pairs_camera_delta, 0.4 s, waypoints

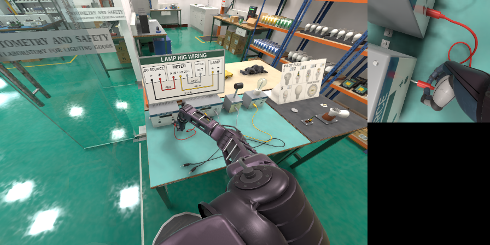R -63 20 797, -78 20 59, 60 52 61, 3, tips 14 27 90, 16 47 91, 6 38 52, -9 37 47, -19 35 43. Base. Camera 1438, 0 -68 -74

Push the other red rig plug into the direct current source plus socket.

position x=-2 y=-5 z=+3 rotation rx=+4.2 ry=-0.6 rz=+1.2 grip=-3 thumb thumb_x=+2 thumb_y=+10 thumb_z=-4 index index_x=+1 index_y=-9 index_z=-5 middle middle_x=+0 middle_y=+0 middle_z=+0 ring ring_x=+0 ring_y=+0 ring_z=-1 little little_x=+0 little_y=+0 little_z=+0
